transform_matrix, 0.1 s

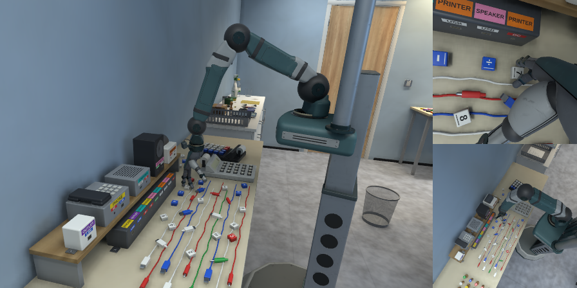R 425 226 857, -56 23 -80, 74 -30 -60, 96, tips 20 -13 123, 26 139 102, 4 113 125. Base. Camera -61 1110 1373, 40 -86 -32, -90 -43 5
matrix: 0.375 0.742 -0.556 0.425 0.927 -0.299 0.226 0.226 0.001 -0.601 -0.800 0.857; gripper: 0.096; thumb: 0.020 -0.013 0.123; index: 0.026 0.139 0.102; middle: 0.004 0.113 0.125
base: 0.000 0.000 0.000

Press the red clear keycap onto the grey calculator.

matrix: 0.141 0.792 -0.594 0.421 0.990 -0.112 0.085 0.208 0.001 -0.601 -0.800 0.857; middle: 0.004 0.113 0.124
